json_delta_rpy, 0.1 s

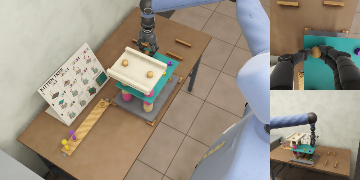R 821 -440 216, -1 0 -100, -99 -17 1, 22, tips 0 -22 175, 15 21 177, -15 23 178. Base. Camera 112 474 1501, 37 -42 -83, -76 -65 -1

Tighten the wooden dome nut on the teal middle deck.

{"arm": {"position": {"x": 0.1, "y": -0.7, "z": 0.2}, "rotation": {"roll": 0.4, "pitch": 0.4, "yaw": -10.8}, "grip": 0.05}}
